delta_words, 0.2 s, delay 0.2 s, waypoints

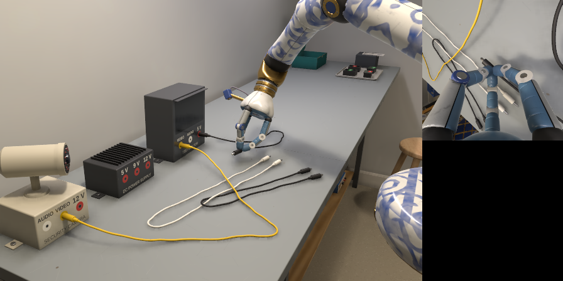R 86 406 1012, -38 83 -41, 56 56 61, 0, tips 0 -7 146, 7 4 146, -7 3 146. Base. Camera 455, 0 36 93, 100 -1 0

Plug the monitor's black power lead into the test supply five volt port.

R up 3 open 1t500511494i486492491m514492490 B500500500
